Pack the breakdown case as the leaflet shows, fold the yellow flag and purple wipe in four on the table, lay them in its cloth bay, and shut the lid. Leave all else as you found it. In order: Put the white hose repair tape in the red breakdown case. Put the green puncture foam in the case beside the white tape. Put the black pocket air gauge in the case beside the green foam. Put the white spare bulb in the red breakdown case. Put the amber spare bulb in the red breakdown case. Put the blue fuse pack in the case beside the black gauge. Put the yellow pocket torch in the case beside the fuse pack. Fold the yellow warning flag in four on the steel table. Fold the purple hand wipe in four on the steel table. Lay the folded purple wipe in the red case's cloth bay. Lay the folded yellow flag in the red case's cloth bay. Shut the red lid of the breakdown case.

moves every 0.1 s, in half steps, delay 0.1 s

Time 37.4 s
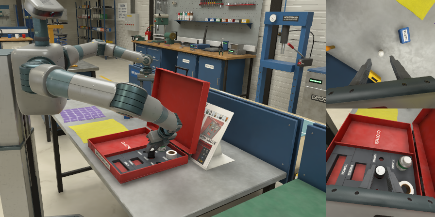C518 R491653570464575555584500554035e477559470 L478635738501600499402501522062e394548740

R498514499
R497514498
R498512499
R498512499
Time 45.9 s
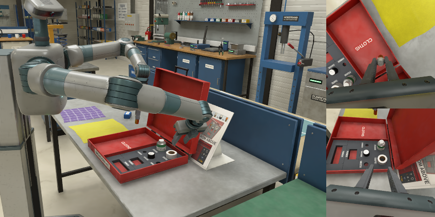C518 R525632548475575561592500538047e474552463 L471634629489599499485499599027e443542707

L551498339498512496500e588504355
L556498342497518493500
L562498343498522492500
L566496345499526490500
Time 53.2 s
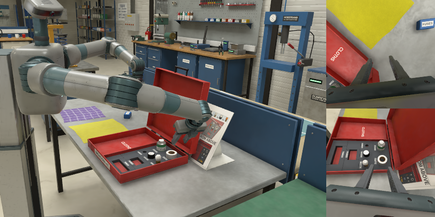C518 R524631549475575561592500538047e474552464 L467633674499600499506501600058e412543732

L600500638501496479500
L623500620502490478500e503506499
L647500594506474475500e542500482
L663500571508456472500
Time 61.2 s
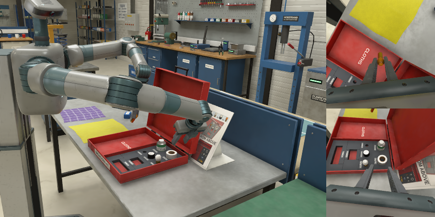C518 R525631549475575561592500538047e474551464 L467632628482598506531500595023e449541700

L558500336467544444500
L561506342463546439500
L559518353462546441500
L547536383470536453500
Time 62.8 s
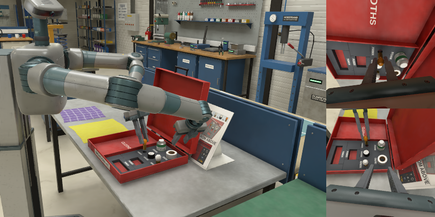C518 R525631549475575561592500538047e474551464 L483649583528593474567500574023e460562681

L499512502
L500510500
L499510502
L499510502
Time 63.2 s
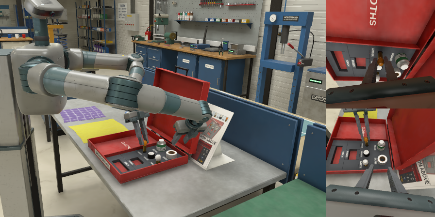C518 R525631549475575561592500538047e474551464 L483651583528593474567500574023e460563681

L497512501
L497512501
L497512501
L499512502
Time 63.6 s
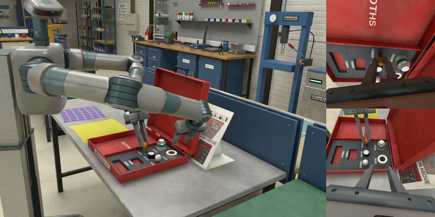C518 R525631549475575561592500538047e474551464 L483653583528593474567500574023e460565681

L499512502
L497512501
L496512502
L496508502
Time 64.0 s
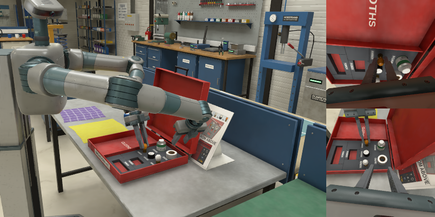C518 R525631549475575561592500538047e474551464 L484656583528593474567500574023e460567681

hold
L497502501
hold
hold
L499498502
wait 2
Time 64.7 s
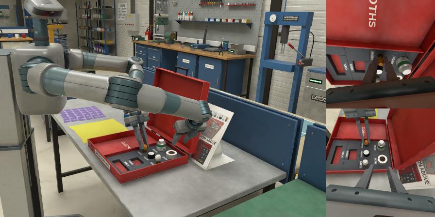C518 R525631549475575561592500538047e474551464 L484656583528593474567500574023e460567681

hold
L497498501500500500512
hold
hold
hold
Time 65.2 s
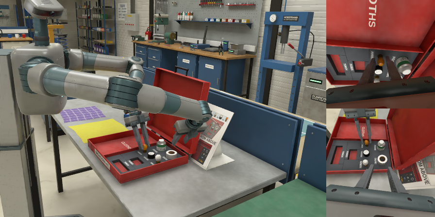C518 R525631549475575561592500538047e474551464 L484656583528593474567500574035e460567680

L496484502
L496452502
L497414505
L497384508
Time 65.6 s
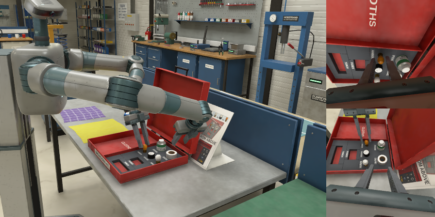C518 R525631549475575561592500538047e474551464 L483652583528593474568500574035e460566681

L493382519500490500506
L488410538499466502500
L485446559500440504506
L484476575499424506500
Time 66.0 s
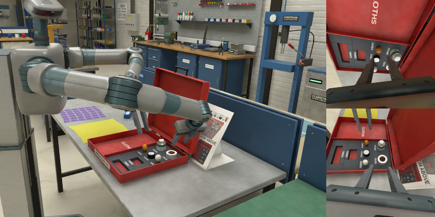C518 R524631549475575561592500538047e474551464 L482635586530593477560501580047e459553684

L482490585499416506506e487504525
L480496589499414506500e487506525
L476498591499412506505
L476500591499412509500
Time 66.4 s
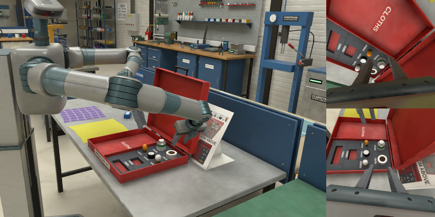C518 R525631549475575561592500538047e474551464 L480633600534594491516503599058e457553688

L473500592499412509506
L473500592500414507500
L472500591500414507506
L470500590500414507500
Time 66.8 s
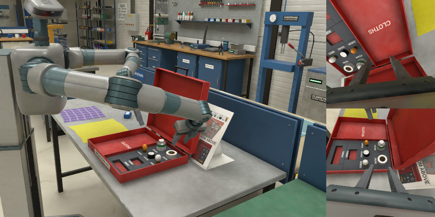C518 R525631549475575561592500538047e474552464 L476634615530595507466504594070e454555693

L468500589500412507506
L467500588500412507500e473508540
L464500584499412506500e469508542
L463500583495414504500e459504555
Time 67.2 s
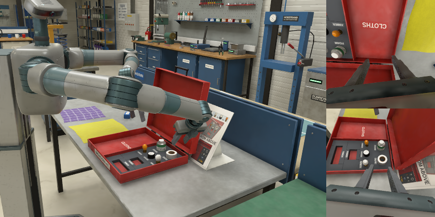C518 R525631549475575561592500538047e474552464 L471634630519596519425502566076e450557699

L461500582494414501500e452512557
L461498582494414499500e446512560
L460498579494414499500e441508564
L457500577494414499500
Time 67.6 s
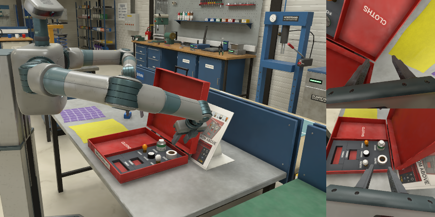C518 R525631549475575561592500538047e474551463 L465634643507597522402502522076e442558709

L458500575494412499500
L456498574494412499500
L456498574494412499500
L456500574493414496500
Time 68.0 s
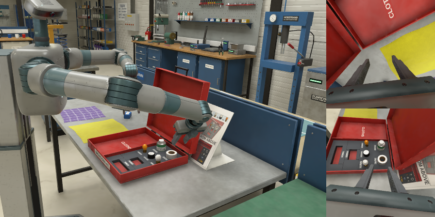C518 R525631549475575561592500538047e474552463 L458634655497598520404503471076e431560720

L457500572493414496500
L459500573492414497500e403498557
L463500574494414499500e402496555
L468498574494414499500e401494549
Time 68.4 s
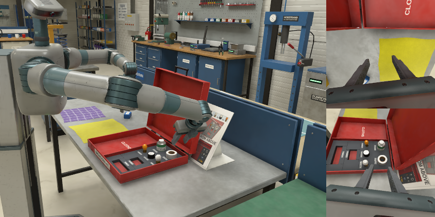C518 R524631549475575561592500538047e474552464 L451634668491599512430502429076e415561730

L471500574495414497500e402496543
L475498574498414496500e405490539
L478498576500414496500
L482498578501414494500
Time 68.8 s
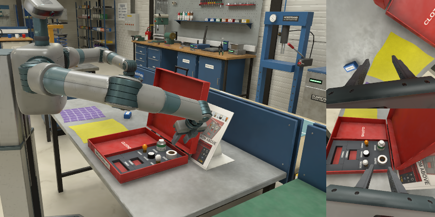C518 R524631549475575561592500538047e474552464 L447634680488599504473501404076e398559738

L486498579503414495500
L490498581504414493500
L493498583504414493500
L496498582504414493500
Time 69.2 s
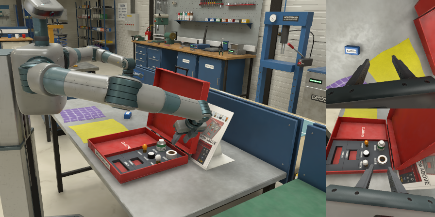C518 R524631549475575561592500538047e474552464 L445634693490600500523502403076e384558742

L496498582504414493500
L496498582504414493500
L496500582504414493500
L495502580504414493500
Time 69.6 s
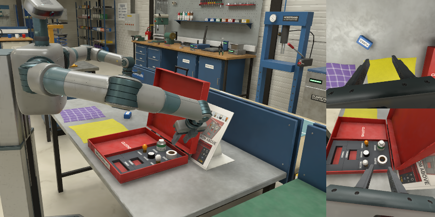C518 R524631549475575561592500538047e474552464 L444634707495600498567502426076e372557744

L496506578505414496500
L497512569503414495500
L497524562503420495500
L497540554503438495500
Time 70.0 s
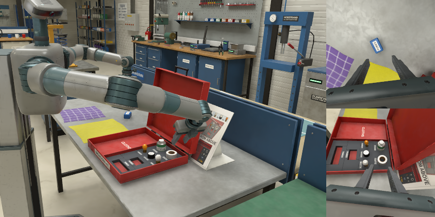C518 R524631549475575561592500538047e474552464 L444636720498600498594501467076e365557745

L497556546504460498500
L497572531504480498500
L498570518
L497548508501498498500
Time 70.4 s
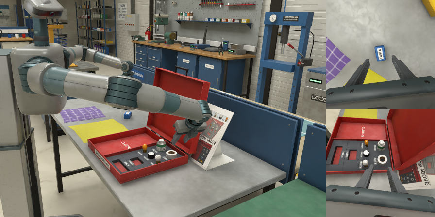C518 R524631549475575560592500538047e474552464 L444646727500600499599500490076e362558745

hold
L498504499
hold
hold
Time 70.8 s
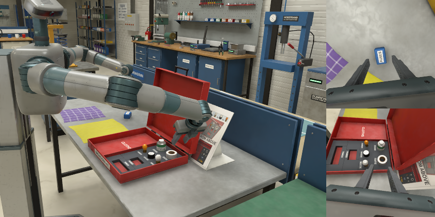C518 R524631549475575560592500538047e474552464 L444650728500600500600499490076e363559744

L498498499
hold
hold
L499498497
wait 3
L500524500502500501496e516502501
L499552502e524510499
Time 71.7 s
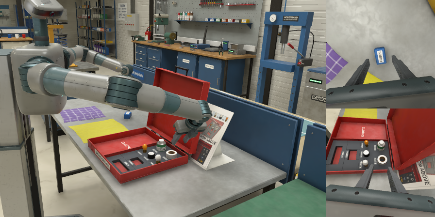C518 R524631549475575560592500538047e474552464 L444650728500600500600499490076e363559744

L499566502502500501496e529510499
L499560502e523516498
L500536500500500500496e517510499
hold
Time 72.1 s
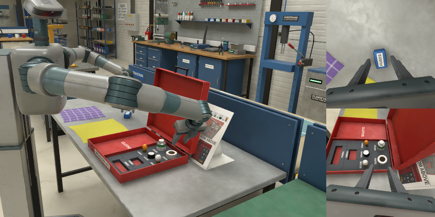C518 R524631549475575560592500538047e474552464 L444660729500600500600500490068e366560744

L498502499500500500496
hold
L498498496500500500496
hold
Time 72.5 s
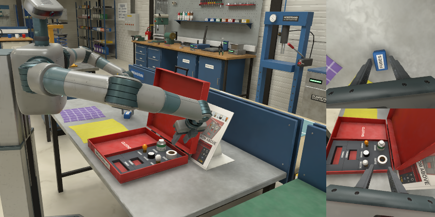C518 R524631549475575560592500538047e474552464 L444662729500600500600501490060e367561744

L498498499500500500496
L498498499
L498498499500500500496
hold
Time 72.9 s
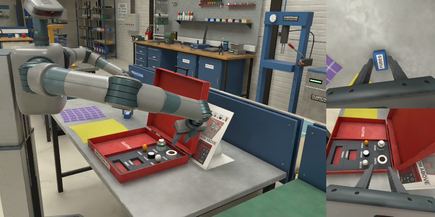C518 R524631549475575560592500538047e474552464 L444662729499600500600501490052e367561744

L498498499500500500496
hold
L498498499501500498496
hold
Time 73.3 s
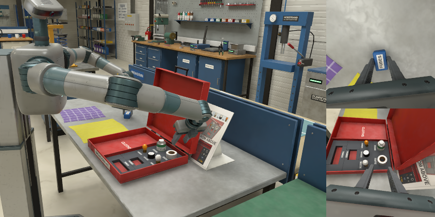C518 R524631549475575560592500538047e474552464 L444662729499600500600501490044e367561744

L498498499500500500496
hold
L498498499500500500496
hold
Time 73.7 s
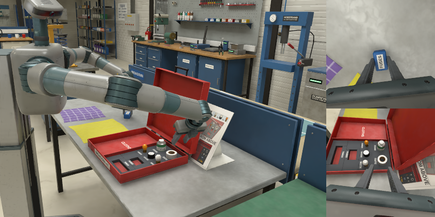C518 R524631549475575561592500538047e474552464 L444662729499600500600500490041e367561744

hold
L499450497
L498404496
L500366488
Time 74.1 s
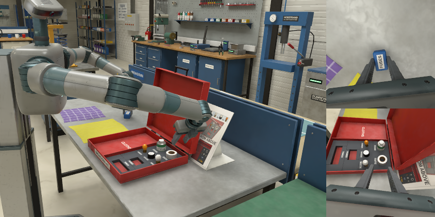C518 R524631549475575560592500538047e474552464 L444661729500600500600500490041e367561744

L502362471500502500500
L509384433500522500500
L519412394499546502500
L524448359501564503500
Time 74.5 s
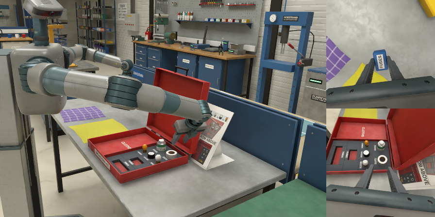C518 R524631549475575561592500538047e474552464 L445640725501600500599499488041e363557745

L529474341499570502500e602508491
L529492332500570500500e618510484
L529496329500570500500e629510479
L527498328500570500500e643514467
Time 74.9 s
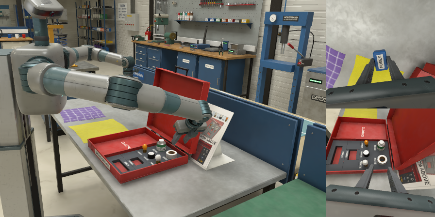C518 R525631549475575560592500538047e474552464 L450633700500600501588501452041e377558744

L529498329498570499500e652516453
L529498329497570501500e655516444
L529498329497570501500e660518428
L529498329500570500500e664512414
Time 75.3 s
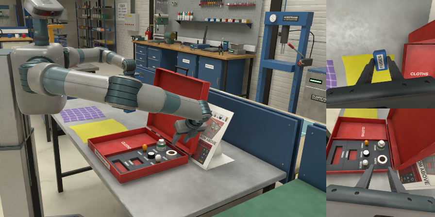C518 R524631549475575560592500538047e474551464 L455633672500600501562501421041e401560737

L529498329500570500500
L529498329500570500500
L529498329498570499500
L529498329498570499500e635508367
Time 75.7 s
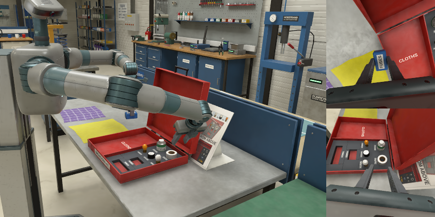C518 R525631549475575560592500538047e474551464 L460633644500600502525501403041e428562722

L529498329498570499500e624506358
L530498330498570499500e612502351
L530498330498570499500e599502345
L529498332498570499500e586498344
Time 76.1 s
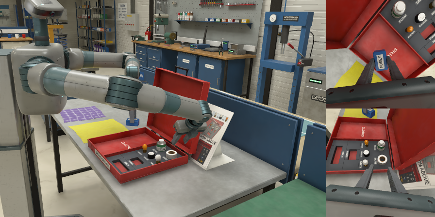C518 R525631549475575561592500538047e474551464 L466634616500600501485501401041e450563698

L528498331498570499500
L528498331498570499500
L529500332498572499500
L529516341498572499500
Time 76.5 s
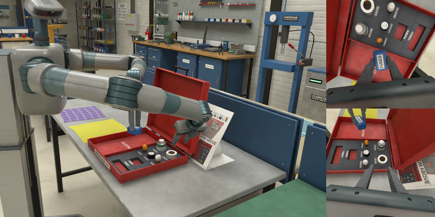C518 R525631549475575561592500538047e474551464 L471634587500600501447501415041e464562671

L525536358498570499500
L518560391498550499500
L511574429
L506584464
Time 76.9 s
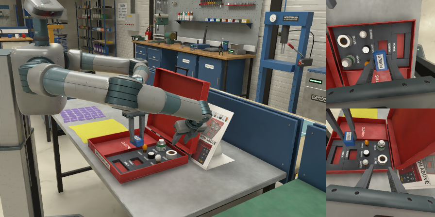C518 R525631548475575561592500538047e474551464 L476638562500600501418501442041e469565646

L502584485
L500562496
hold
L499510502
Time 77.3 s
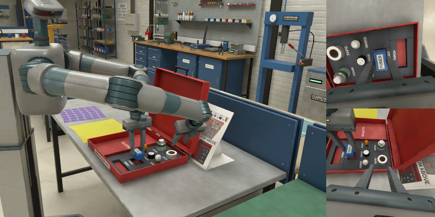C518 R525631549475575561592500538047e474551464 L477652557500600501416500445041e468573641

hold
hold
hold
hold
hold
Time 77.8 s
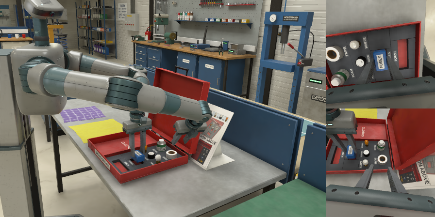C518 R525631549475575561592500538047e474551464 L477654557500600500416501445041e468574641

L498496503
L497496505
hold
L496498502
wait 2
L497500501500502500500
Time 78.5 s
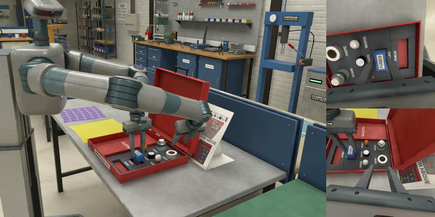C518 R525631549475575561592500538047e474551464 L477653558500600500416501445041e468574641

L494504501
L493506500
L493508500500502500500
L493510500
L494510501
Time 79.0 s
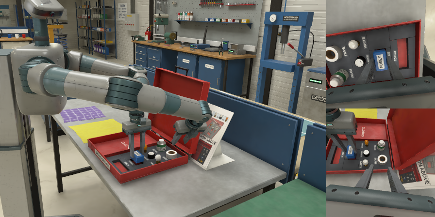C518 R525631549475575561592500538047e474551464 L476655557500600501416501446041e468575641

L496510502
L499510502
L499512502
L499512502
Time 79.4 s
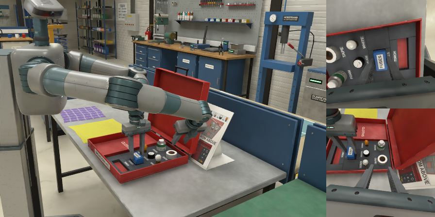C518 R525631549475575561592500538047e474551464 L476657557500600501416500446041e467576641

L496512502
L496510502
L496510502
L499510502
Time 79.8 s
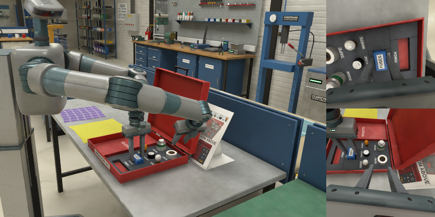C518 R525631549475575561592500538047e474551464 L476659557500600501416501447041e467578641

L499508502
hold
hold
L499498502
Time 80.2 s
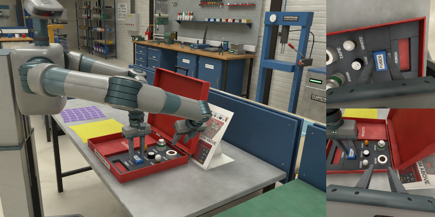C518 R524631549475575561592500538047e474551464 L476660558500600501416500446041e467578641

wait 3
L496498502500500500512
hold
hold
L497498501
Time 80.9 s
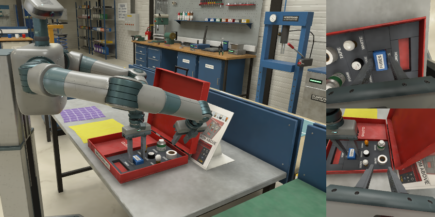C518 R525631549475575561592500538047e474551464 L476660558500600501416500447053e467578641

L497484501
L497450501
L499412502
L499382506
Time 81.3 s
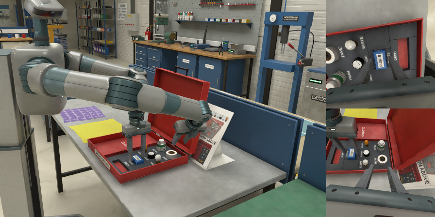C518 R525631549475575561592500538047e474551464 L476656557500600501416500446053e467577641

L493376522498508499514
L489394555493526500500
L486424595487548499531
L483456629482566498500
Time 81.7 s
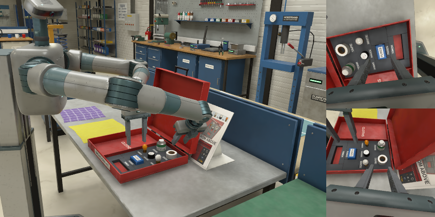C518 R524631548475575561592500538047e474551464 L475637562501600498412500453081e469566646

L478478652479576499518
L474492658479580499500
L472496662480580502517
L472496662481582500500
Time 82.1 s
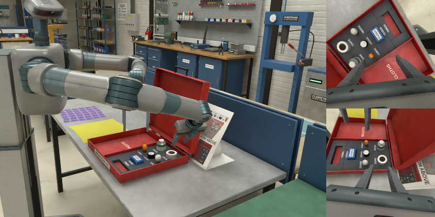C518 R525631549475575561592500538047e474551464 L472634587499599487400498495116e462564676

L474494663481580500509
L473496665485578498500
L472498666493576496500e394490627
L472498669501572494500e399482609
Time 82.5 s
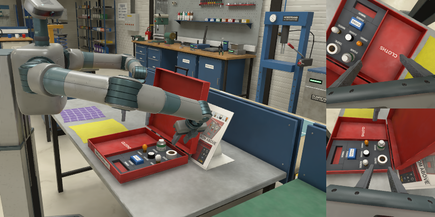C518 R525631549475575561592500538047e474552463 L468633614491597478408500539128e445566704

L471498671507570493500e404474593
L473496672510566492500
L473498672511566490500
L476498671511566490500
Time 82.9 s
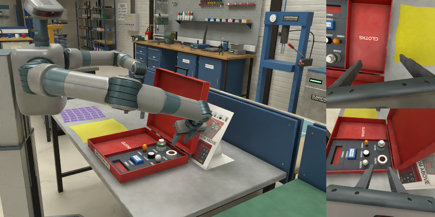C518 R524631549475575561592500538047e474552463 L464633642489598485431503572128e428562722

L482498673512564489500e394480564
L493498673513558487500
L511500672513546482500
L532502668516524475500
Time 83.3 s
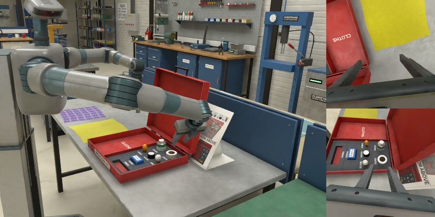C518 R524631549475575561592500538047e474552464 L461633671492600494460502592128e409559734

L550502666517506468500
L564502662517494466500
L570500659515490465500
L576500658515488465500e443496516
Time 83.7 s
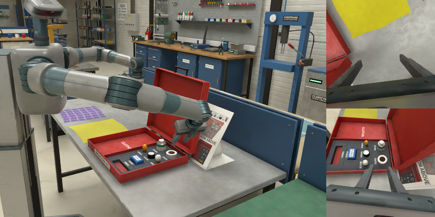C518 R524631549475575561592500538047e474552464 L470634698509600502465501594128e393558740

L577500659515488465500e461496509
L579498657514490471500
L578498655509492478500
L576498654508494484500
